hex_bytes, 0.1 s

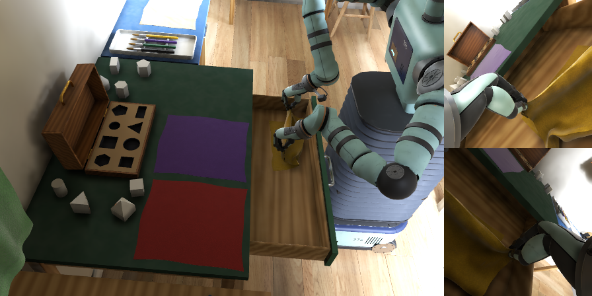R 293 950 1018, -1 100 0, -98 -1 20, 0, tips 13 31 104, 18 39 104, 3 37 104. L 245 950 818, -1 100 1, 98 1 -20, 0, tips 13 -29 103, 18 -38 104, 4 -33 102. Base. Camera 1728, 4 76 65, 100 -5 0

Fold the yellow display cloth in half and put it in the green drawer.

7FE7F97F2800800800FFF8008008008008008008008008008028037F7800800800FFF800800800800800800800800800800800800
